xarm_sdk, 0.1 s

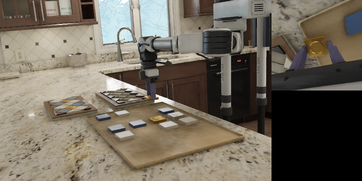R 572 -140 56, 0 0 -100, 25 97 0, 49. Base. Camera 1201 925 348, -45 -87 -21, -88 48 -9
arm.set_servo_cartesian([572.4, -140.4, 56.3, -179.8, -0.2, 165.6])
arm.set_gripper_position(379)
base.move(0.0, 0.0, 0.0)

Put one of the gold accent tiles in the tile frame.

arm.set_servo_cartesian([579.1, -185.7, 62.0, -179.9, -0.2, 157.1])
arm.set_gripper_position(337)
